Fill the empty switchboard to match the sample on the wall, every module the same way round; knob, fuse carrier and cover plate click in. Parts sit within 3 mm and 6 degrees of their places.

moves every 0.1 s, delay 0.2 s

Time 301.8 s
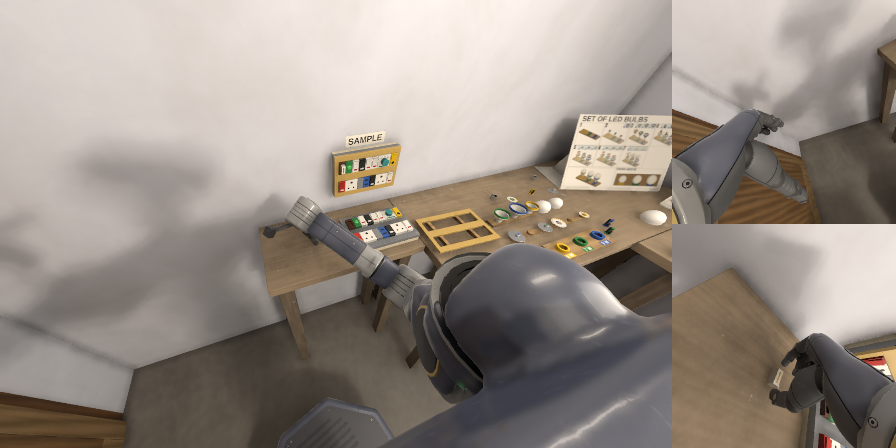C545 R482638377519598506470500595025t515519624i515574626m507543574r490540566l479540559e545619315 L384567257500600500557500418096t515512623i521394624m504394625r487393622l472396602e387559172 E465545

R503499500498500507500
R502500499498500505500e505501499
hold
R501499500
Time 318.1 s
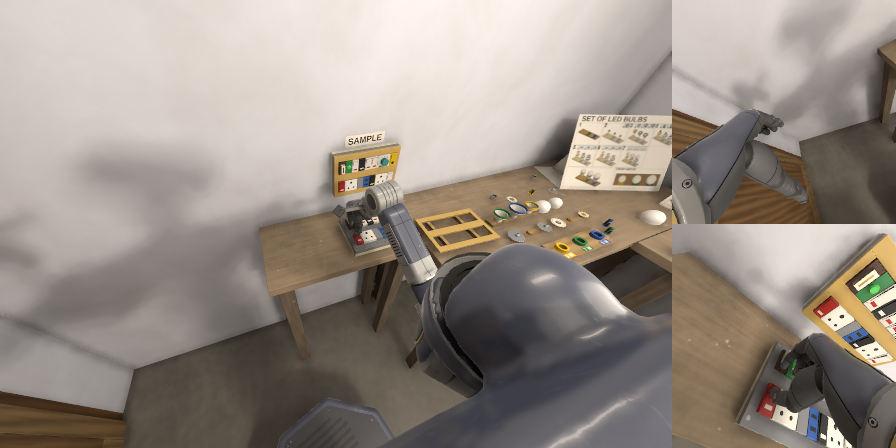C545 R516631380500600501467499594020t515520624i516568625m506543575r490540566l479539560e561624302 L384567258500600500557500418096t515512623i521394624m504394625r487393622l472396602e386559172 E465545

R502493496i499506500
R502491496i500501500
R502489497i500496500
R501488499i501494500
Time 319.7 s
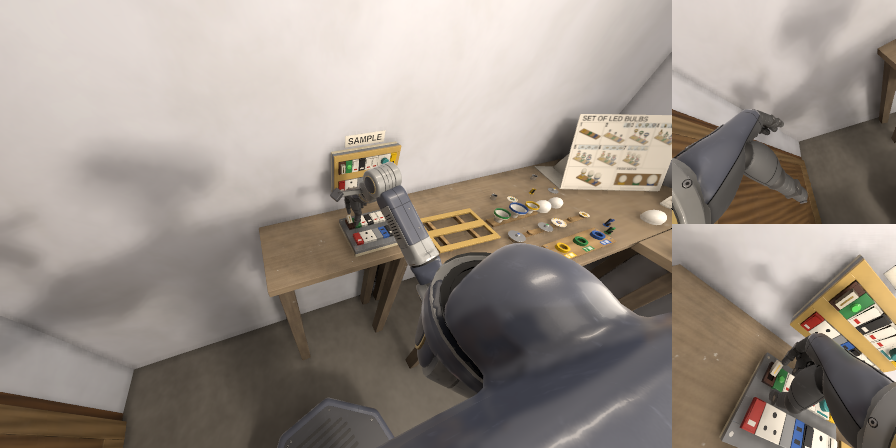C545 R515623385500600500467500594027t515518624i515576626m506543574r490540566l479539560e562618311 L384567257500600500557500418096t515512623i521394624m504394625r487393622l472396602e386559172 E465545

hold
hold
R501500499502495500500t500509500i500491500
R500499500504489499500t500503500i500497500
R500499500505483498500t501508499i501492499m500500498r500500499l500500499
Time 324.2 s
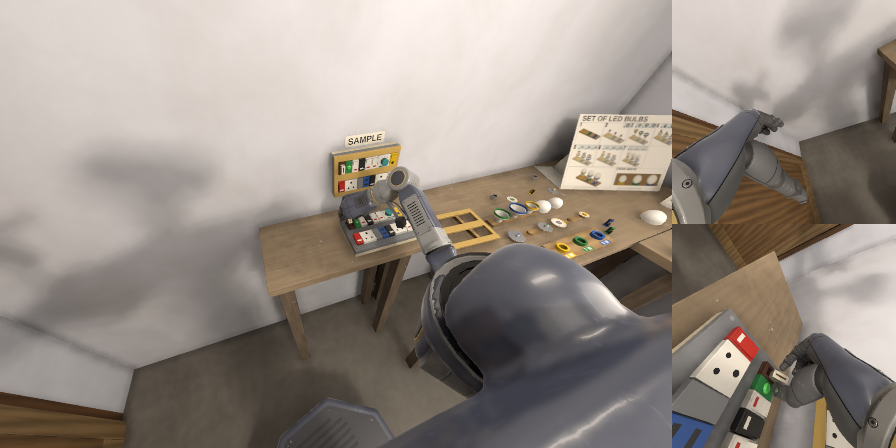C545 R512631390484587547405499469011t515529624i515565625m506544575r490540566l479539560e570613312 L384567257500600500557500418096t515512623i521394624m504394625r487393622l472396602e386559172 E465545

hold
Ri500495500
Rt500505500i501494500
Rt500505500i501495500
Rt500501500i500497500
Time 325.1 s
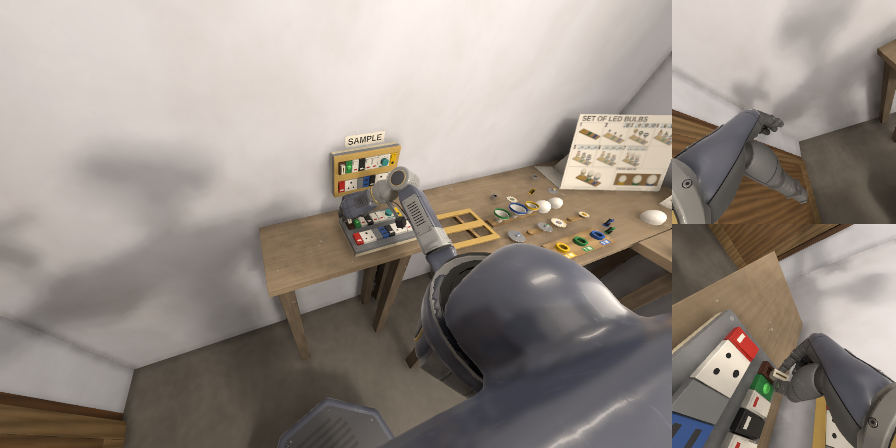C545 R512631390484587547405499469002t515534625i516558626m506544574r490540566l479539559e570613312 L384567257500600500557500418096t515512623i521394624m504394625r487393622l472396602e386559172 E465545

Rm500500497r500500497l501501498
Rm500500497l501500498
Rm500500497r500500497l500500498
Rm500500497r500500497l500500498
hold
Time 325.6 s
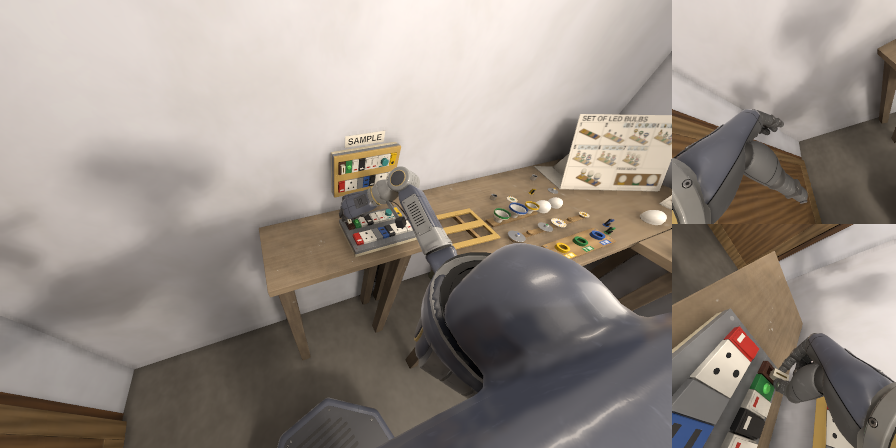C545 R512631390484587547405499469000t515536624i516557625m506544569r490540561l479540555e570613312 L384567257500600500557500418096t515512623i521394624m504394625r487393622l472396602e386559172 E465545

R501496499m500500497r500501497l500501498
R501490499
R497489496499499500500
R489492488496499499500m500500497r500501499l500501499
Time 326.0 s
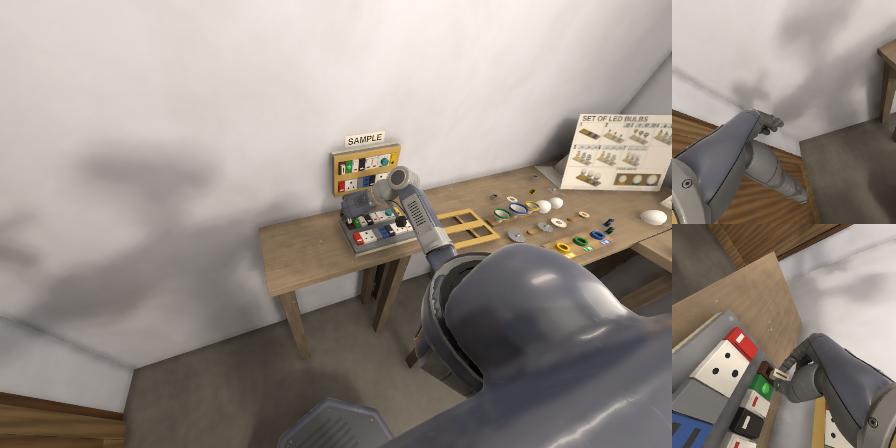C545 R513630390484587547405499469000t515536624i516557625m507544566r490540558l479540553e570613312 L384567257500600500557500418096t515512623i521394624m504394625r487393622l472396602e386559172 E465545

R483496482494500498500
R479500478492500497500
R477502477491500497500m500501499r499501499l500501499
R478503476491500497500
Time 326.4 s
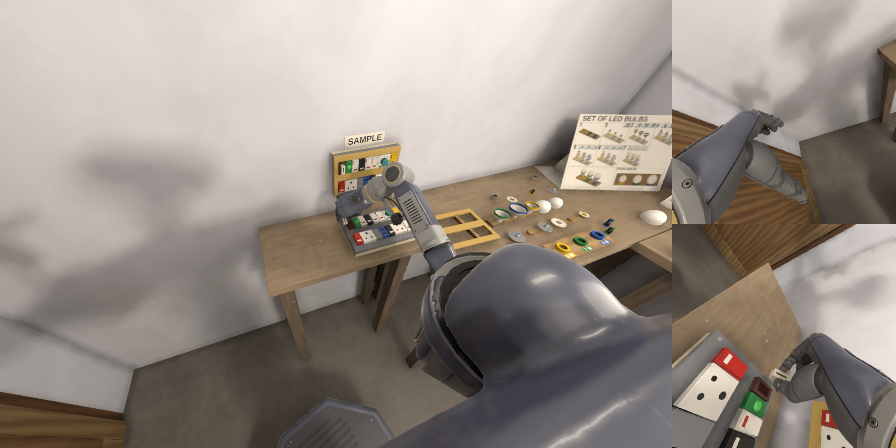C545 R507627384485590541405499468000t515536624i516557625m507544563r490541557l478541552e569612313 L384567257500600500557500418096t515512623i521394624m504394625r487393622l472396602e386559172 E465545

R482504481490500497500
R488506488487500496500e495492512
R494508495486500496500
R498509499486500496500
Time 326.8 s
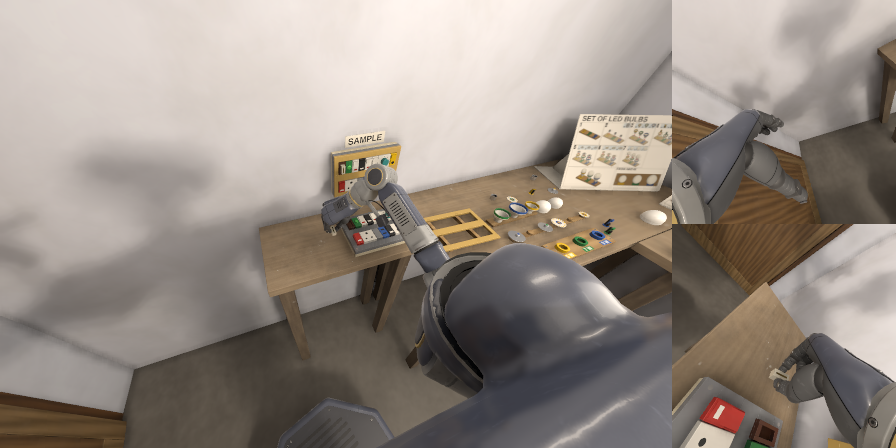C545 R499629376490595529405499468000t515536624i516557625m507545563r490542556l478542551e566612315 L384567257500600500557500418096t515512623i521394624m504394625r487393622l472396602e386559172 E465545

R499510502486500496500
R500510502486500496500
R500510501487500496500
R500510501489501497500
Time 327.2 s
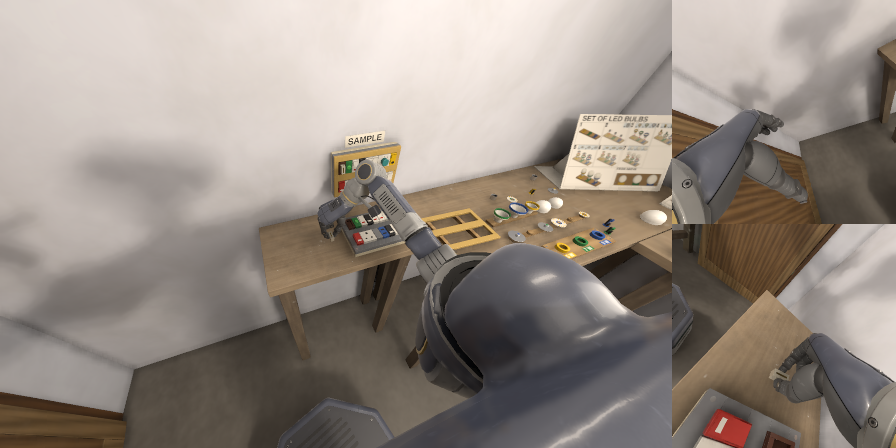C545 R497634374497600504405499469000t515536624i516557625m507545563r490542556l478542551e563607322 L384567257500600500557500418096t515512623i521394624m504394625r487393622l472396602e386559172 E465545

R501510501493501498500
R501510500
R501507499
hold
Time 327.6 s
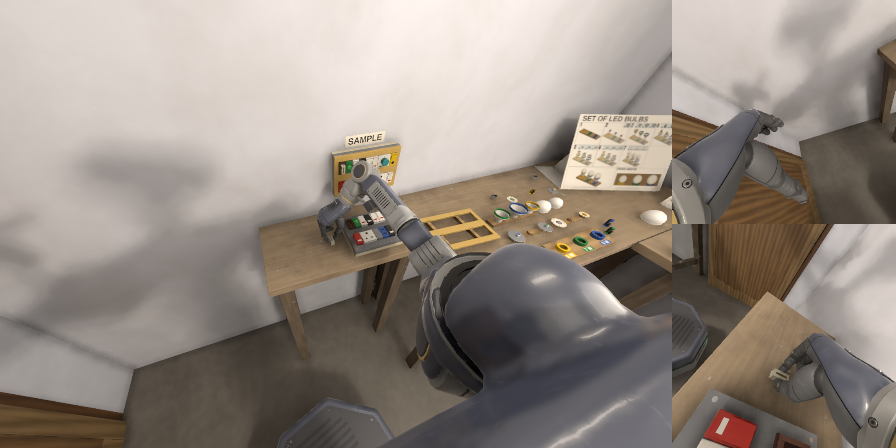C545 R497639374501599490405498470000t515536624i516557625m507545563r490542556l478542551e558604326 L384567257500600500557500418096t515512623i521394624m504394625r487393622l472396602e387559171 E465545

hold
hold
R500501499
R500502499
hold
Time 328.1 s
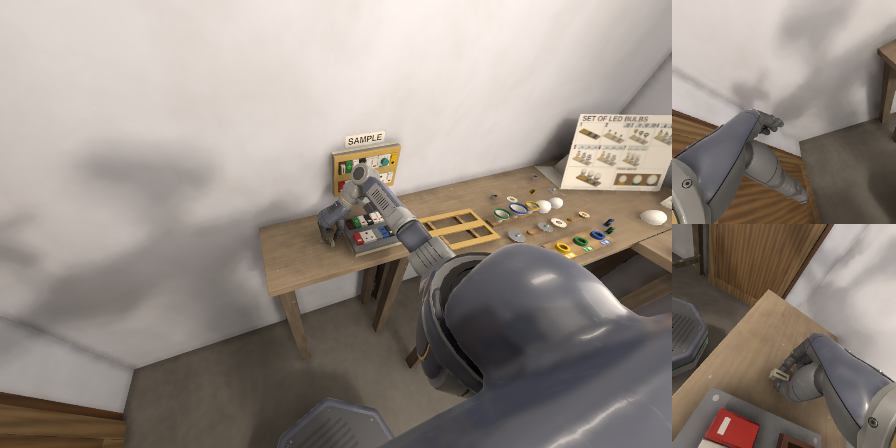C545 R497640374501600490405498470000t515536624i516557625m507545563r490542556l478542551e558605326 L384567257500600500557500418096t515512623i521394624m504394625r487393622l472396602e387559171 E465545

R500501499
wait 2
Rt502513496i502487496r500501500
Rt501504499i501496499
Rt500499500i500501500r500499500
Rt500498500i500502500r500499500
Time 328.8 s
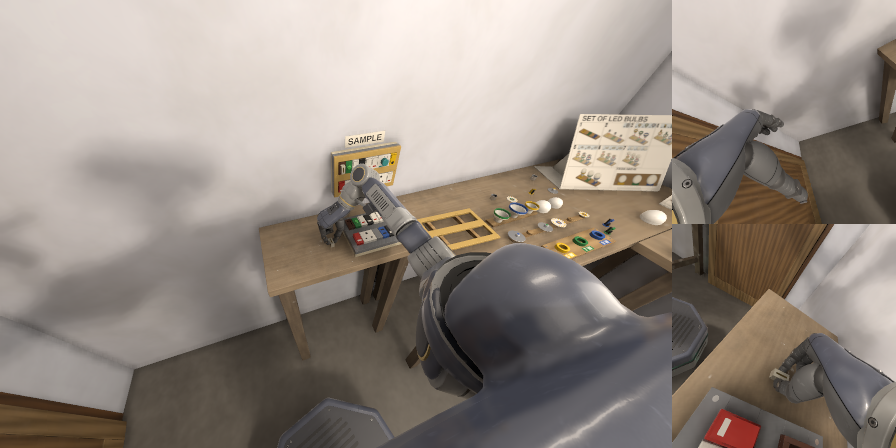C545 R497641374501600491405498470000t515536624i516557625m507545563r490542556l478542551e558605326 L384567257500600500557500418096t515512623i521394624m504394625r487393622l472396602e386559172 E465545

Rt500497500i499503500
R501500500t500496500i499504500
Rt500488500i499512500m500499505r500500503l500498503
Rt500488500i499513500m500499504r500499503l500499503
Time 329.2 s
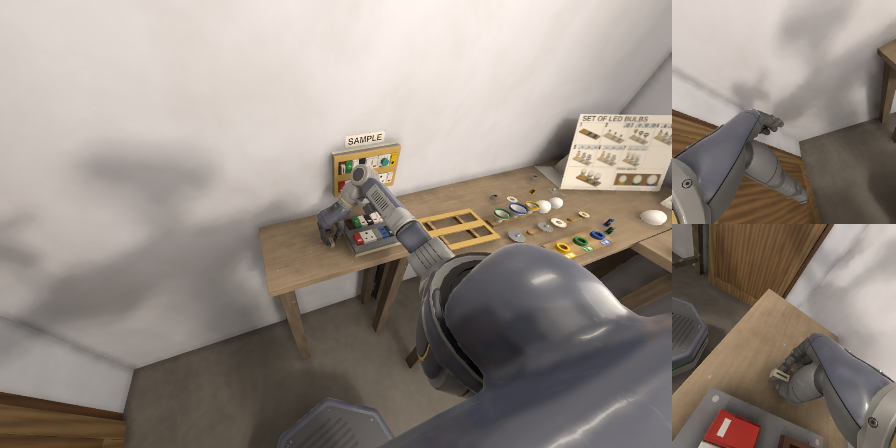C545 R497641374501600490405498470004t515533625i516559626m507545563r490542556l478542551e558605326 L384567257500600500557500418096t515512623i521394624m504394625r487393622l472396602e386559172 E465545

Ri500510500m500499508r500499507l501498506
Rm500500504l501499503
Rm500500506l501498504
Rm499500504r500500502l501499503
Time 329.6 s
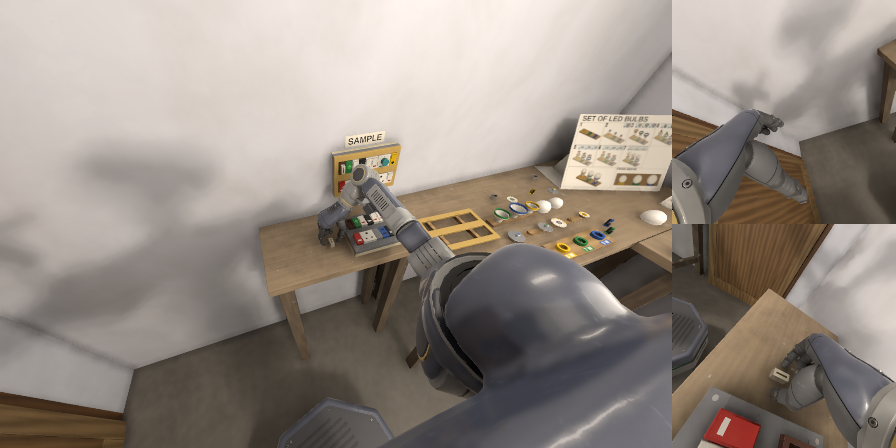C545 R497641374501600490405498470022t515521625i515572626m507544567r490541560l478541554e558605326 L384567257500600500557500418096t515512623i521394624m504394625r487393622l472396602e386559171 E465545

Rr500500502
Rr500500502
Rm500500501l500500501
Rr500500501
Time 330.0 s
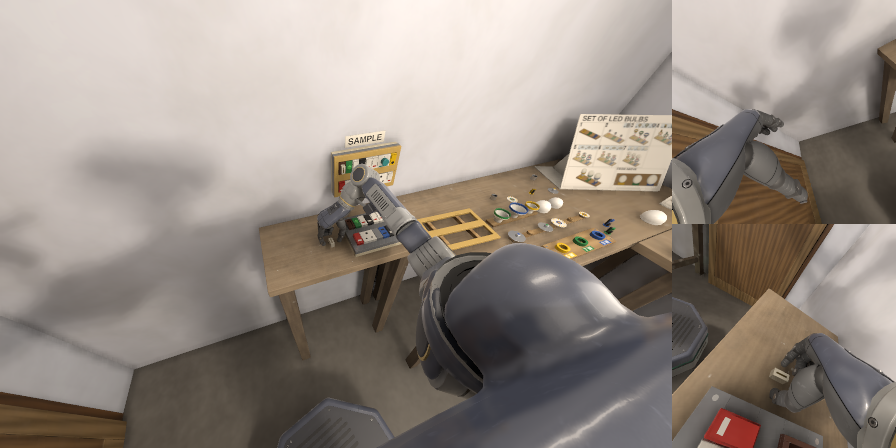C545 R497641374501600490405498470024t515520625i515573626m506544574r490540565l479539559e558605326 L384567257500600500557500418096t515512623i521394624m504394625r487393622l472396602e386559171 E465545

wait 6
R501495498502504500500
R501491498505508500500
R501490498507511500500
R500491498506514501500e511509487
R501494499503519501500
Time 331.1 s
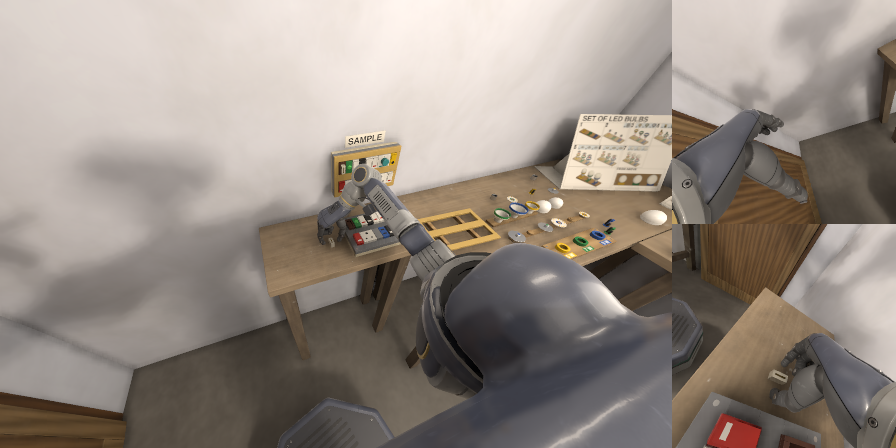C545 R497639374501600494403499475024t515520625i515573626m506544574r490540566l479539560e560607324 L384567257500600500557500418096t515512623i521394624m504394625r487393622l472396602e387559171 E465545

R501498499501524500500
R501499499500526500500
R501499499500527500500
R500499499500528500500
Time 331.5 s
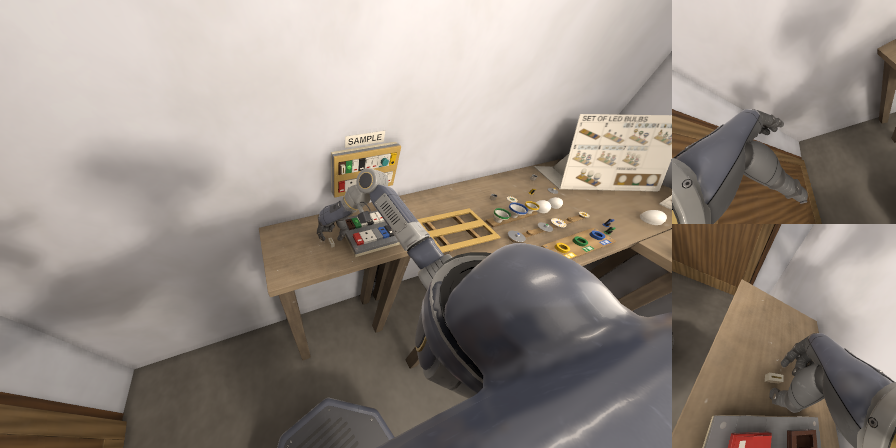C545 R497637374500600500400500504024t515520625i515573626m506544574r490540566l479539560e564612317 L384567257500600500557500418096t515512623i521394624m504394625r487393622l472396602e386559172 E465545

R500500499500529500500
R501500499500529500500
R501499499500528500500e496510488
R500499499500528500500
